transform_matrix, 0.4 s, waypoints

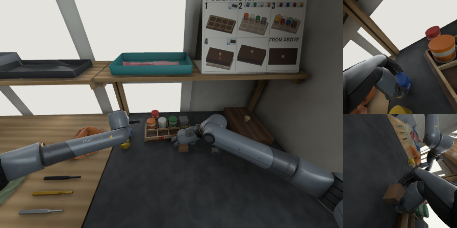R 559 -33 40, 38 8 -92, -11 99 4, 45, tips 17 15 124, 26 77 125, 6 77 124, -13 40 60. L 644 278 38, 9 4 -99, -90 -43 -10, 43, tips 17 -17 124, 26 -75 125, 6 -77 124, -13 -40 60. Base. Head 3 38. Camera 136 4 565, 79 4 -62, 5 -100 0
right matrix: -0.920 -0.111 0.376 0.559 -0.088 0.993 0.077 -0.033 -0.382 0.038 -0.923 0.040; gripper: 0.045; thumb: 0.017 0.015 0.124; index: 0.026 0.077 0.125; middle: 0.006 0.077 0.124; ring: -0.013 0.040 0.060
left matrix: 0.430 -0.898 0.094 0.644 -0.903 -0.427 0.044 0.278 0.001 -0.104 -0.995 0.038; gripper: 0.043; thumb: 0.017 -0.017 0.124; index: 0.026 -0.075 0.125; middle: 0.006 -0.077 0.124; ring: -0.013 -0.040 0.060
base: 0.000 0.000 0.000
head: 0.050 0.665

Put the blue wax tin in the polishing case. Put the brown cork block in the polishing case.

right matrix: -0.920 -0.111 0.376 0.560 -0.088 0.993 0.077 -0.035 -0.382 0.038 -0.923 0.061; gripper: 0.030; thumb: 0.018 0.029 0.122; index: 0.025 0.069 0.124; middle: 0.006 0.070 0.123; ring: -0.013 0.041 0.057
left matrix: 0.430 -0.898 0.094 0.644 -0.903 -0.427 0.044 0.278 0.001 -0.104 -0.995 0.039; gripper: 0.028; thumb: 0.018 -0.030 0.122; index: 0.025 -0.066 0.124; middle: 0.006 -0.072 0.123; ring: -0.013 -0.041 0.057
